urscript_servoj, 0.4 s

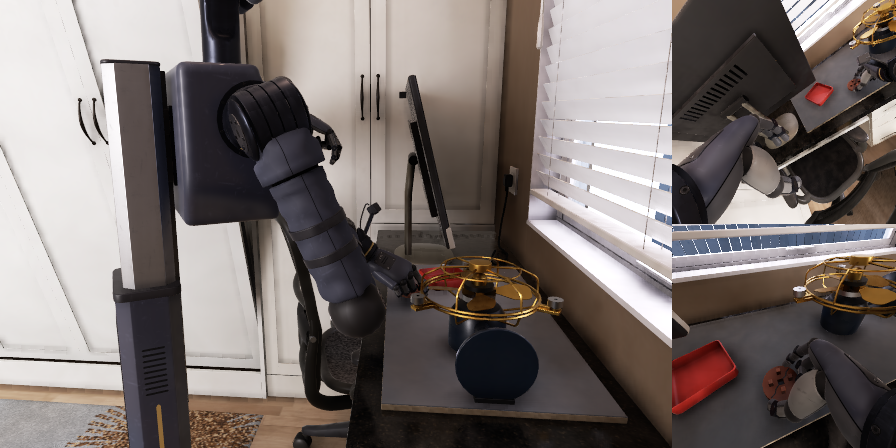R joints 21 13 -67 109 -29 -107 140, 481 -48 47, 58 22 -79, 34 -94 -1, 36, tips 15 12 124, 15 81 125, 6 45 63, -10 43 56, -22 42 51. L joints 80 98 -63 134 97 -64 9, 410 319 324, -1 0 -100, -87 49 0, 56, tips 15 -11 125, 24 -82 125, 6 -82 125, -10 -40 66, -22 -39 59. Torso joints 712. Base. Camera -117 -932 454, 41 89 -23, 91 -42 -2
servoj([0.3615, 0.2326, -1.1696, 1.8964, -0.5067, -1.8712, 2.4367]) # right
rq_move(160) # right
set_thumb([0.015, 0.012, 0.124]) # right
set_index([0.015, 0.081, 0.125]) # right
set_middle([0.006, 0.045, 0.063]) # right
set_ring([-0.010, 0.043, 0.056]) # right
set_little([-0.022, 0.042, 0.051]) # right
servoj([1.3994, 1.7117, -1.0948, 2.3410, 1.6995, -1.1158, 0.1531]) # left
rq_move(105) # left
set_thumb([0.015, -0.011, 0.125]) # left
set_index([0.024, -0.082, 0.125]) # left
set_middle([0.006, -0.082, 0.125]) # left
set_ring([-0.010, -0.040, 0.066]) # left
set_little([-0.022, -0.039, 0.059]) # left
set_torso([0.712])
set_base([0.000, 0.000, 0.0000])

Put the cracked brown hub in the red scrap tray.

servoj([0.3675, 0.2294, -1.1654, 1.9118, -0.5064, -1.8873, 2.4232]) # right
rq_move(200) # right
set_thumb([0.016, 0.030, 0.122]) # right
set_index([0.017, 0.063, 0.123]) # right
set_little([-0.021, 0.042, 0.051]) # right
servoj([1.3992, 1.7122, -1.0953, 2.3420, 1.6988, -1.1147, 0.1537]) # left
set_thumb([0.015, -0.010, 0.125]) # left
set_index([0.024, -0.082, 0.126]) # left
set_little([-0.021, -0.039, 0.059]) # left
set_base([0.000, 0.000, -0.0003])
